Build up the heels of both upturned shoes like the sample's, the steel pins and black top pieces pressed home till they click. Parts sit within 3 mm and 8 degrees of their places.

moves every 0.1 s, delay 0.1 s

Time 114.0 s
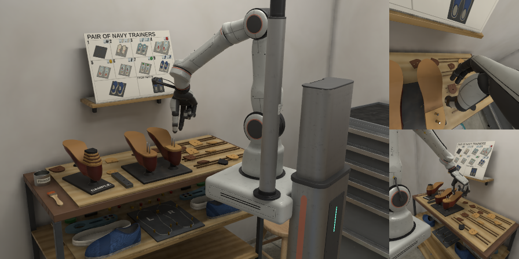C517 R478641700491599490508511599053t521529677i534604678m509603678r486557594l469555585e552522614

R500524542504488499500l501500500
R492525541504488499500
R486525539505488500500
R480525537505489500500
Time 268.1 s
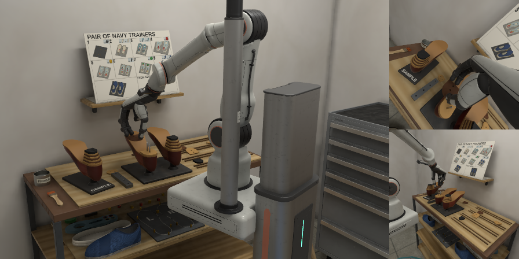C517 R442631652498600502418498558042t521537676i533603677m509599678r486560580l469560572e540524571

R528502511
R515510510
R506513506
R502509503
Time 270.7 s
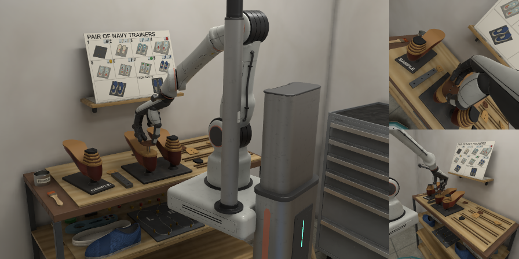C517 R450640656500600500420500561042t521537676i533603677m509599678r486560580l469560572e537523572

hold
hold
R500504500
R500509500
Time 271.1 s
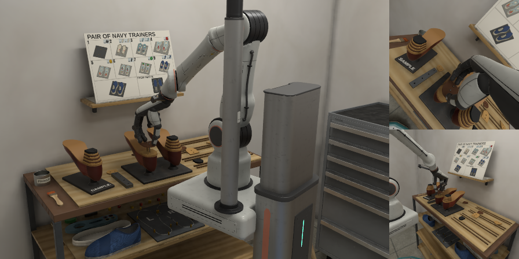C517 R450641656500600500420500561042t521537676i533603677m509599678r486560580l469560572e536523573

R500512500
R500513500
R501513500
R501510500t501511498r500501500
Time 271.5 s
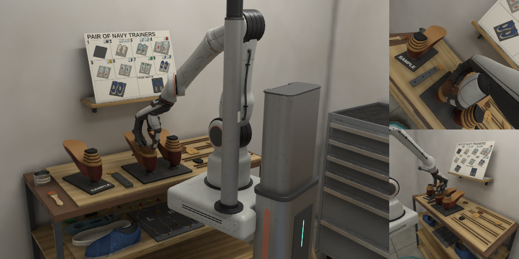C517 R450646656500600500420500561042t521537676i533603677m509599678r486560580l469560572e534522576

R500505500t501506499i500498500m500496499r500499502l501499502
R500501500t501497500i500501500m500502499r500499505l502497508
Rt500491500i500503500m500506500r500499509l501498508
Rt500489500m500507500r500498507l501497509
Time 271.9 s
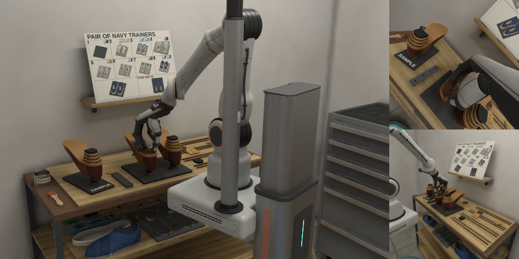C517 R450648656500600500420500561043t521537676i533603678m509599677r486559583l470557576e533522577

Rt500489501i500503501r500499503
Rr500500503l501499504
Rt500499500r500500503l500500502
Rt500502500
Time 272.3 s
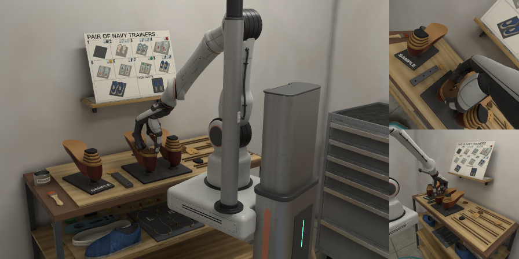C517 R450649656500600500420500561059t521525677i533606678m509606678r486558590l470555584e533522577

Ri500499500r500499502
Rr500499502
R500499500
hold
Rr500500501
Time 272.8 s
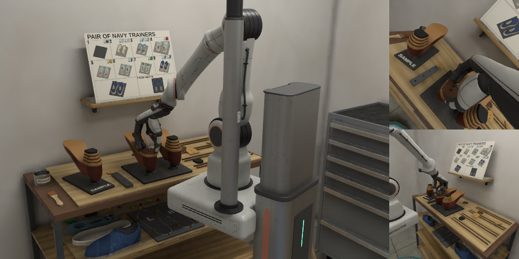C517 R450648656500600500420500561057t521527677i533605678m509606678r486557593l469555584e533522577

hold
R501499500
R501493500
R501486501
R502478503
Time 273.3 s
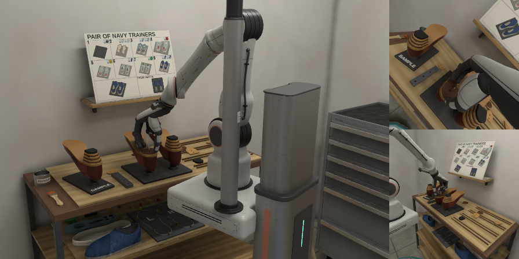C517 R450646656500600500420500561057t521527677i533605678m509606678r486557594l470555584e534522576

R505472507500501500500t500503500i500496500m500497500
R512471519501503500500i500498500m500499500
R520475531501504501500t500507499i500496499m500497499r500500498l501500498
R526482539501505502500t500501500i500499500m500500501r499500500l501500500
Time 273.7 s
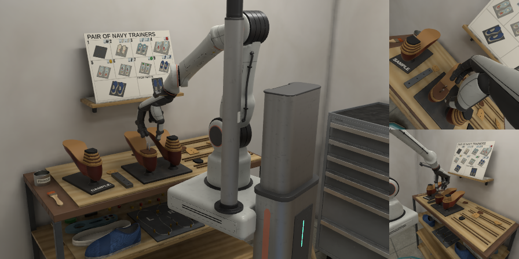C517 R453635661499600501422498563052t521530677i533602678m509604678r486557594l470555584e537523571

R528490541502505501500t500504499i500497499m500498499r500500499l500500499
R530498542502505501500t500499500i500500501m500499500r500500501l500500501
R530503543502506501500i501500500m500498500
R529508542503506501500i500501501
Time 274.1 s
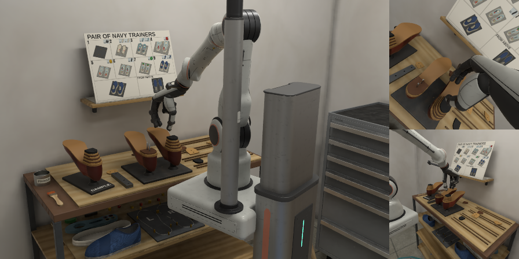C517 R467631682495600503428494569048t521532676i534601678m509602677r486557593l470555584e530522575

R529512542503506501500
R529515542503506501500
R528518541503506501500i500500499
R526520539503505501500
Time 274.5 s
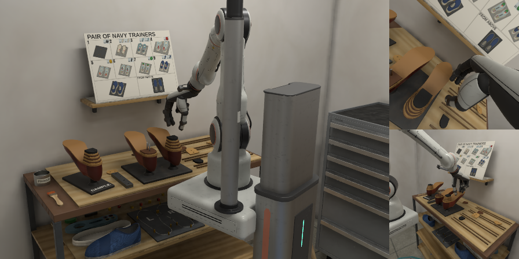C517 R477636698493600506434491574048t521532676i533601679m509601678r486557594l470555584e526522585

R525523538503505500500
R523526538503505500500
R521529537503505501500
R520532535503505501500
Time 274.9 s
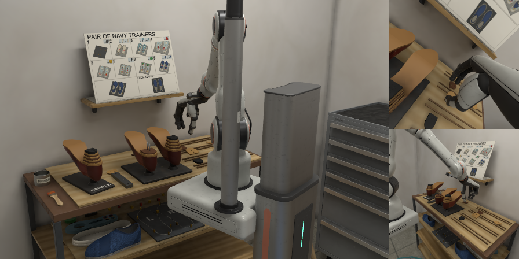C517 R488647716492599509439488578048t521532676i534601678m509601678r486557594l470555584e525524603

R517535532503504500500
R512536526502503500500
R507534519502502500500
R503527511
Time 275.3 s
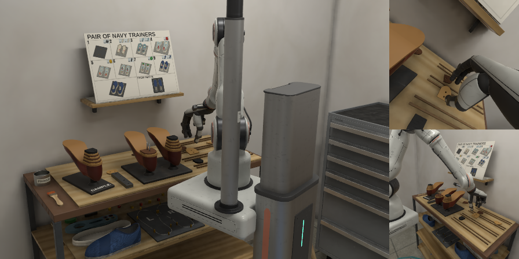C517 R495664730491599511444486581048t521532676i534601678m509601678r486557594l470555584e526532626

R500518505
R499508500
hold
hold
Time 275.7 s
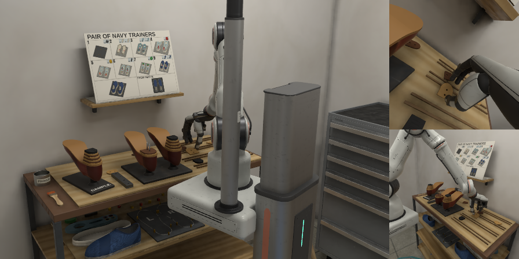C517 R495669731492599512444485581048t521532676i534601678m509601678r486557594l470555584e526534630

hold
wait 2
R499499499
hold
hold
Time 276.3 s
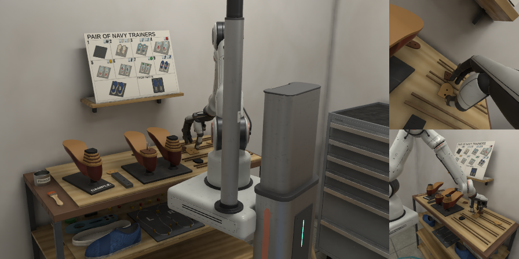C517 R495669731492599512444485581048t521532676i534601678m509601678r486557594l470555584e526534630

hold
R500502499
R499506499501500500500
R498511499502500500500
R498514500502500500500
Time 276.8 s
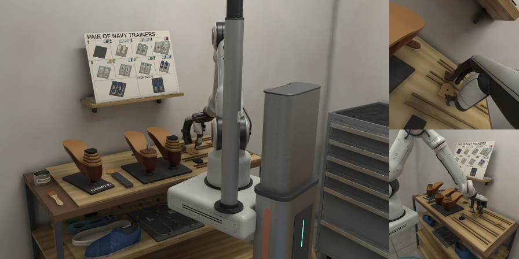C517 R494671731492599513444485581048t521532676i534601678m509601678r486557594l470555584e525535631

R499512501
R499508500501499500500t500502500i500499500m500497500
R500504500t500504500i500496500m500495500
Rm500495500
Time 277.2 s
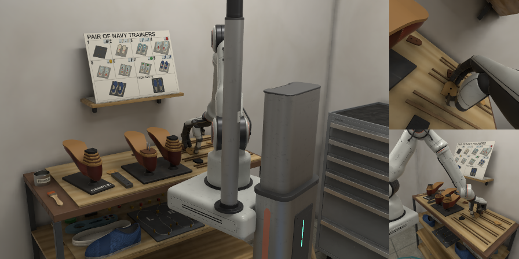C517 R494675732492599515443483581048t521532676i534601678m509601678r486557594l470555584e525537634

R500500499t500499500i500496500m500501500
Ri500496500m500501499
hold
Ri500496500
Ri500495500
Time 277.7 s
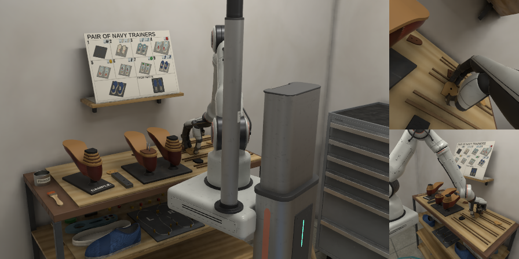C517 R494676732492599515443483580044t521532676i534595678m509600677r486557594l470555584e525537635

Ri500495500
Ri500494500m500501501
R501500498i500493499
R501499498i499492499
R501499498i499492499
R501498499i499498500
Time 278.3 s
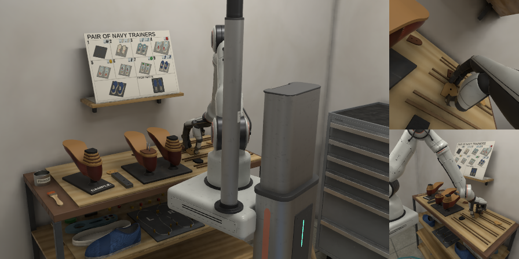C517 R494675732492599515443483580042t521531676i534589678m509601678r486557594l470555584e525537634

R501497499t500505499i499498499m500497499r500500499
R500496499t501510499i499497499m500495499r500500496l501501497
R500495499t501513498i499495498m500493498l501501496
R500495498t501510499i500495499m500494499r500500496
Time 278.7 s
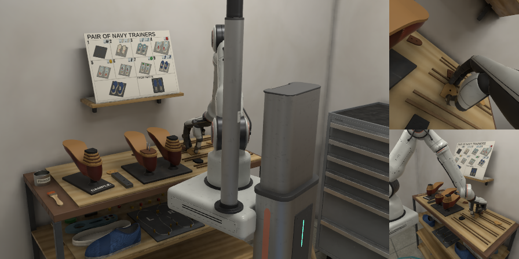C517 R494675731492599515443483580033t522538676i533586677m509597677r486557591l470556583e525536633

R501495498t499499501i501498501m500498501r500500503l500499503
Rt499498502m500498502
Rt499499502i501499501m500497501
Rt500503501i500495500m500495500
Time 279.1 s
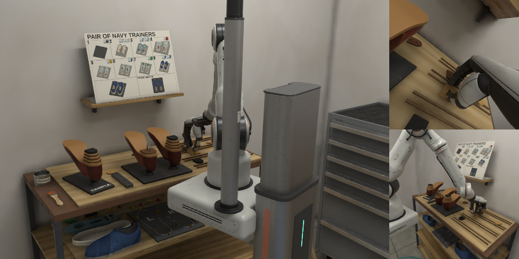C517 R494673731492599515443483580026t522541676i534584678m509593678r486557593l470555584e525536632

Rt500506500i500495500m500494500
Rt500506500i500495500m500495500
Rt499506500i500495500m500495500
Rt500505500i500495500m500494500
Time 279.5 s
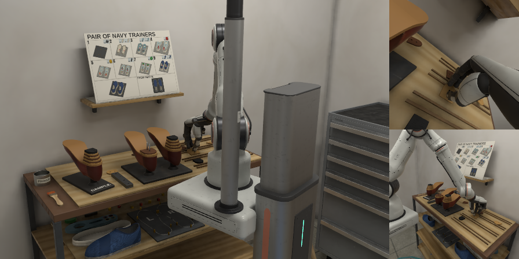C517 R494673731492599515443483580014t522547677i534578678m509586678r486557594l470555585e525536632

Rt500505500i500496500m500495500
Rt500506500m500494500
Rt500505500m500494500
R500496498500501500500t500506500m500494500
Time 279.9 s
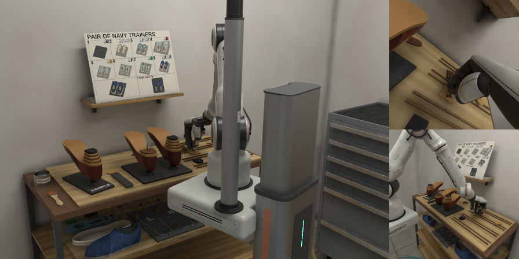C517 R494673731492599515443483580002t522554677i534573678m509580678r486557594l470555585e525536632

R501492497499502500500t500502499m500499499
R501487496497502500500t500506498i499497499m500498498r500500499l500500499
R500484496496503500500t501510497i498495498m500496498r500500496l501500496
R499483495496505499500t501512496i498494498m499494498l501501496
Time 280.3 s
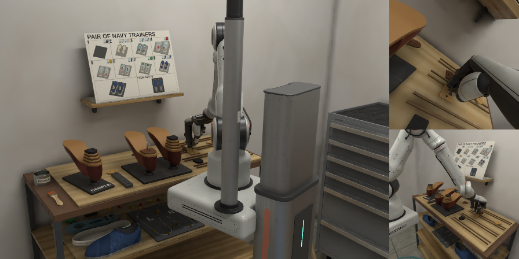C517 R494669730492599512445485582000t522558676i534573678m509576677r486557593l470555584e525533628

R499484494495505499500t501506498i499497498m500497499r500500496l502501496
R499486494495505500500t500501499i500499499m500501500r500500496l501501496
R500487495495505500500t500501500r500500496
R499488494495506500500r500501497l500501497
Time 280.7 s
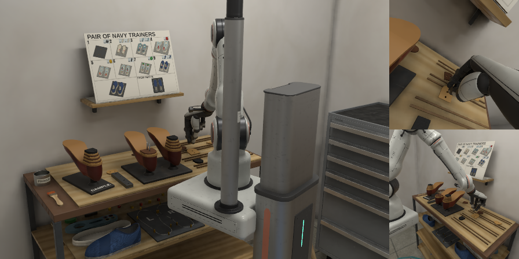C517 R494664728493600507451491587000t521560676i533573678m509574677r486557588l471556579e524531624

R499488495495506500500r499502498l499501499
R499489494495506500500m500499500
R499489494496506500500
R498490493496506500500r500500501l501500501
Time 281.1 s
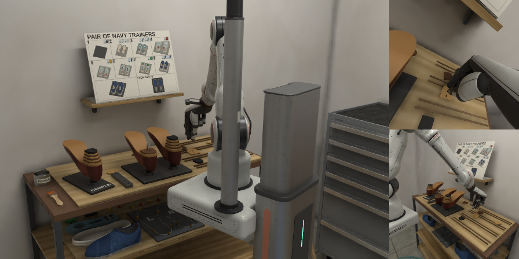C517 R494658725493600499460498592000t521559676i534573678m509575677r486558585l469557577e524528618

R498489494496506500500
R498490494496507500500
R497490493497508500500
R497491492497508500500
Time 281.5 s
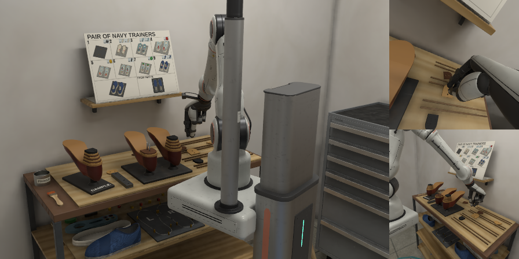C517 R493654723493600495468502595000t521559676i534573678m509575677r486558586l470557578e523527615

R497492492498508499500
R497492492498508499500
R496492492499508500500
R497493492499508500500
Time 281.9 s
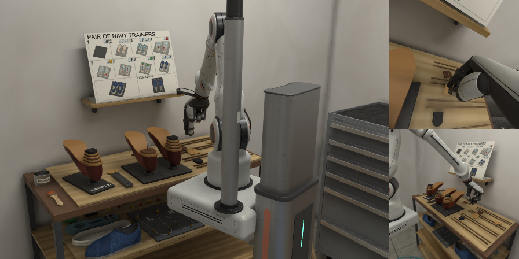C517 R491650719492599493482506598000t521559676i534573678m509575677r486558586l470557578e522525608

R497494492499508499500
R497494492499508499500
R496494492500509500500
R496494491500510500500
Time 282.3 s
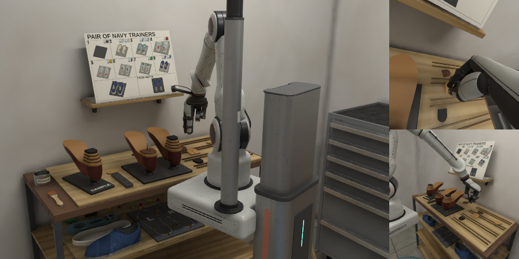C517 R490648716492599493494507600000t521559676i534573678m509575677r486558586l470557578e522524604

R496494491500510499500
R496493491500510499500
R495492489500511499500
R495492487500514499500
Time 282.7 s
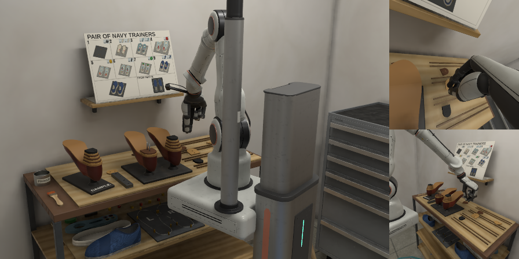C517 R488645712491599495508506599000t521559676i534573678m509575677r486558586l470557578e522523600

R494491485500517499500
R491489483500521499500
R489486481500524498500
R487485480500527498500
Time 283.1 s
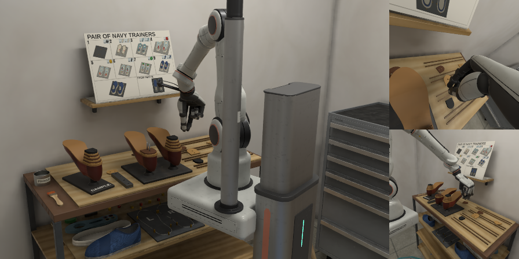C517 R485641705491600498538505592000t521559676i534573678m509575677r486558586l470557578e522522594

R485486479500528498500
R483489477499528498500
R481491476498528498500
R479493475498529498500
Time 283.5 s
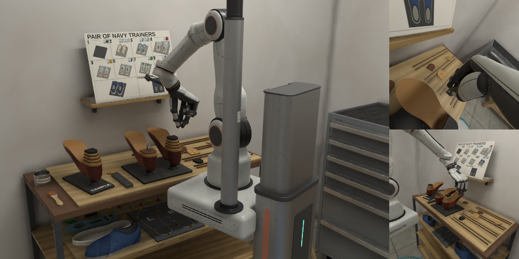C517 R478635696494600503573502568000t521559676i534573678m509575677r486558586l470557578e517523596

R479495473498529498500
R480497471497529499500
R482499471497528499500
R483499471497529499500
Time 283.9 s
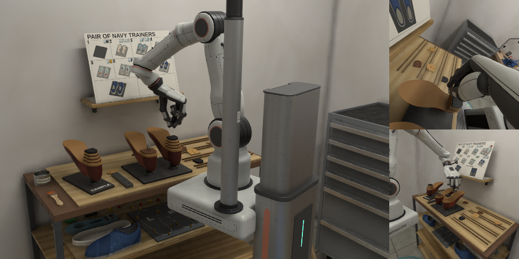C517 R471632686498600505594500535000t521559676i534573678m509575677r486558586l470557578e510525601

R483500472497529500500
R484500473497528500500
R485499474497528500500
R485498474497529501500
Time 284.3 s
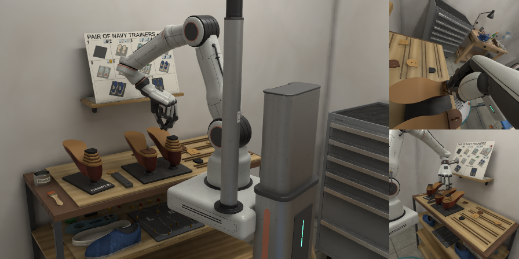C517 R463631673502600504599498487000t521559676i534573678m509575677r486558586l470557578e500529608

R485498475497529502500
R486498476497529502500
R486499477497529502500
R490499483498520502500
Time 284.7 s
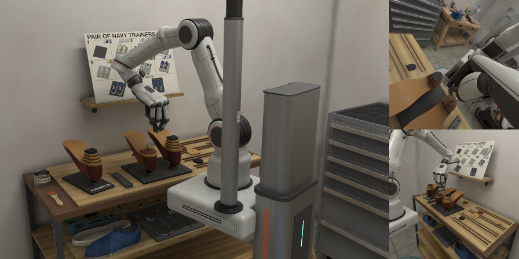C517 R457630662503600502584499446000t521559676i534573678m509575677r486558586l470557578e497531611

R496500493498508502500
R500500498
hold
hold
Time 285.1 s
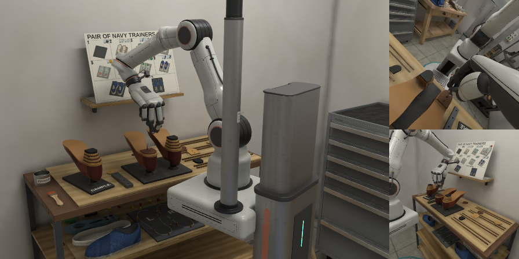C517 R455630659502600500576499435000t521559676i534573678m509575677r486558586l470557578e497531612

hold
hold
R501500500
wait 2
R497502491500510500500
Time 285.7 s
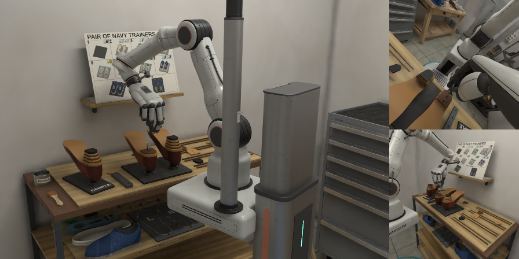C517 R454630659501600499576499436000t521559676i534573678m509575677r486558586l470557578e497531612

R492506484501520501500
R493509486501517501500
R497508492500509501500
R499505496499504501500
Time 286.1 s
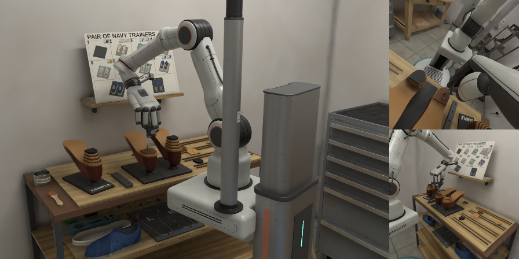C517 R452633654501600500561500421000t521559676i534573678m509575677r486558586l470557578e497531612

hold
hold
hold
R505494504500498500500t500499500i500501500m500502500
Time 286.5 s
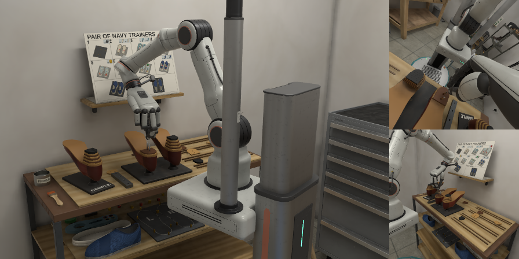C517 R451634654500600500559500420000t521559676i534573678m509575677r486558586l470557578e497532613

R509487508500497500500t500489501i501511501m500512501r500500503l500500502
R515479514500494500500t500478501i502521501m500517500r500501505l501498505
R521474519501491499500t500476500i500520500m500523500r500501505l500498505
R526472525501487499500t500483500i499517500r500500503l501498504
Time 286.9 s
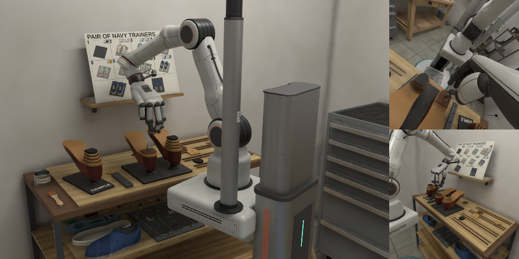C517 R457626660500600500567500425029t521541677i535591678m509591677r486559591l470556582e500530612

R531474530501484499500m500509501r500499502l500500502
R535485533501481498500
R537499534502479498500r500499502
R536514532502478498500
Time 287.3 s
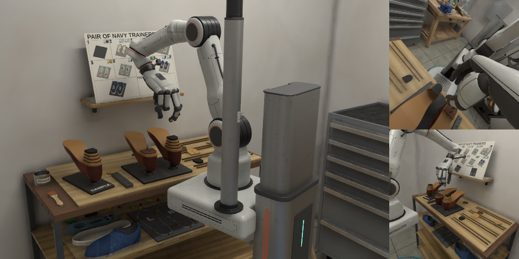C517 R472620674500600501585501447046t521533677i534600678m509600678r486558593l469556584e505529611

R534525529502477498500
R530533527503477498500
R527538526503477498500
R524541524503478499500
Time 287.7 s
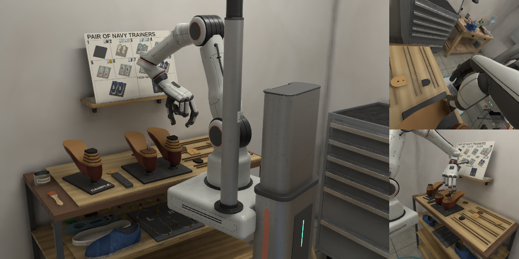C517 R485634687501600503598500479046t521533677i534600678m509600678r486557594l469556584e507528611

R521543522503478499500
R519543522503478499500
R518544523502478500500
R516544525502479500500
